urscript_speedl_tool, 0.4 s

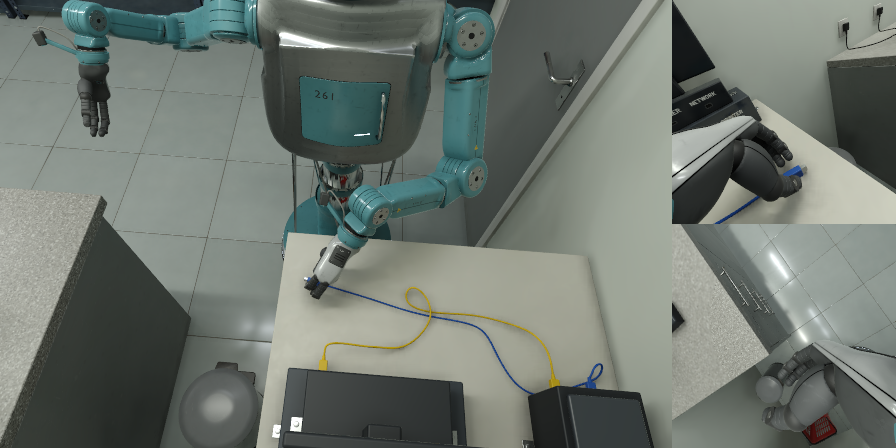R -530 757 674, 4 37 -93, -18 92 36, 45, tips 15 17 124, 21 77 125, 4 76 126. L -26 906 373, -35 93 6, 30 5 95, 24, tips 15 -27 124, 21 -66 125, 4 -67 125. Base. Camera 936, 2 87 49, 100 -3 0

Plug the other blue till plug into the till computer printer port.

speedl(in_tool([0.000, 0.000, 0.000, 0.00, 0.00, 0.00]), a=5) # right
rq_move(136) # right
set_thumb([0.000, 0.000, 0.000]) # right
set_index([0.000, 0.000, 0.000]) # right
set_middle([0.000, 0.000, 0.000]) # right
speedl(in_tool([-0.009, 0.000, 0.026, 0.01, 0.00, -0.02]), a=5) # left
rq_move(192) # left
set_thumb([0.000, 0.000, 0.000]) # left
set_index([0.000, 0.000, 0.000]) # left
set_middle([0.000, 0.000, 0.000]) # left
set_base([0.000, 0.000, 0.000])
